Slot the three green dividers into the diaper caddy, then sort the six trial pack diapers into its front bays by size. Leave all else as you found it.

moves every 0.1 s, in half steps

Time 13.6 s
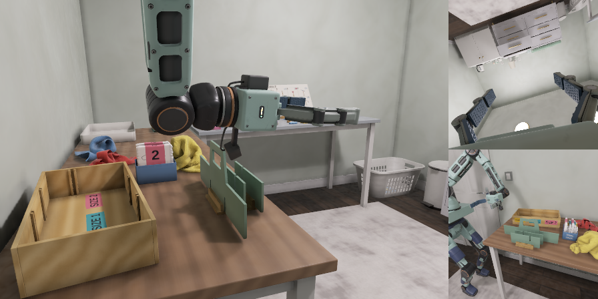C514 R546518386594507532468496595138e496442315

hold
hold
B500498501
B500495503
B500492505
B500490507
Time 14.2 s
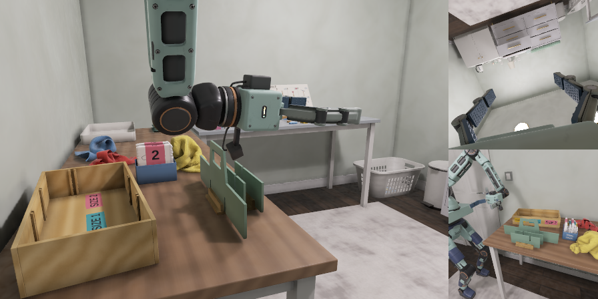C514 R547518387594507533467496594138e497442316

B500488508
B500485509
B500483510
B500481512
B501479513
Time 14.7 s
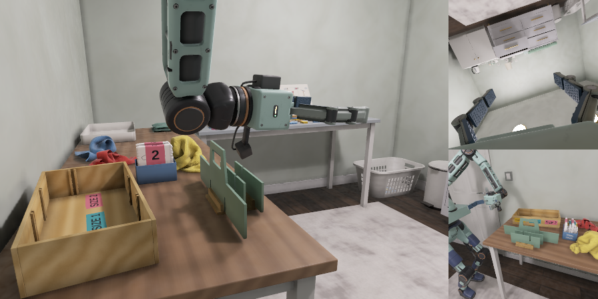C514 R551518390593507537463496593138e503442317

B501477514
B501475516
B500473517
B500471518
B500469519
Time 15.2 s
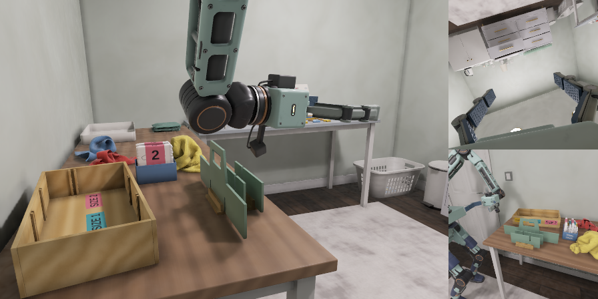C514 R557518395590507543458496590138e514442319

B501468520
B501467521
B501466522
B501464523
B501463523
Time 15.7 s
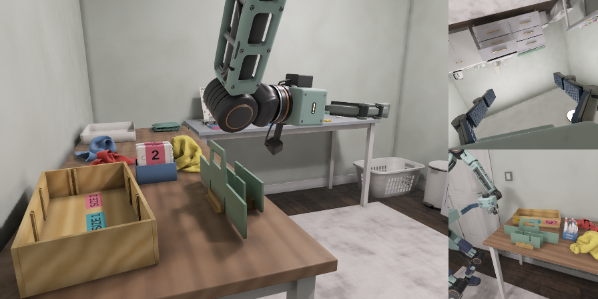C514 R564518403586507550450496587138e527442323

B501462523
B501462524
B501461525
B501460525
B501460525
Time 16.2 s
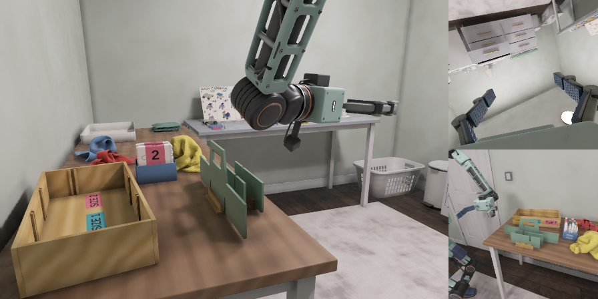C514 R571518411582507557443496582138e542442328

B501460525
B501461525
B501460525
B501460525
B501460524
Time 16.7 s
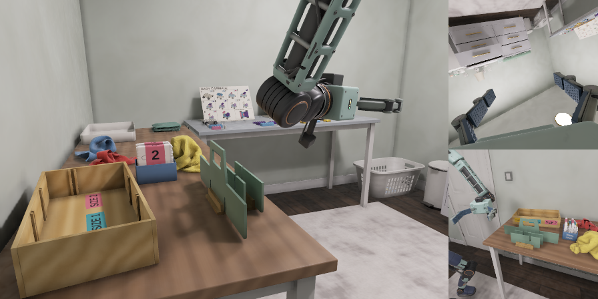C514 R579518422575507565435496576138e557442336

B501462523
B501462524
B501463524
B501465522
B501466522
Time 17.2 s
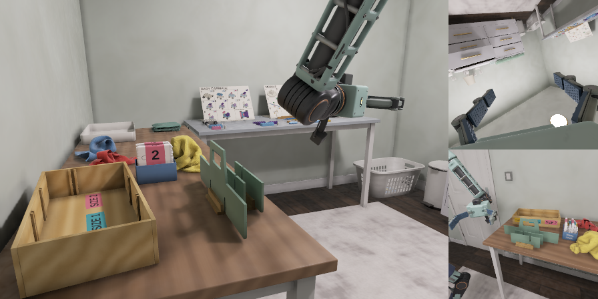C514 R584518431569507572428496570138e570442344

B501467521
B500468520
B500470518
B501471518
B501473517
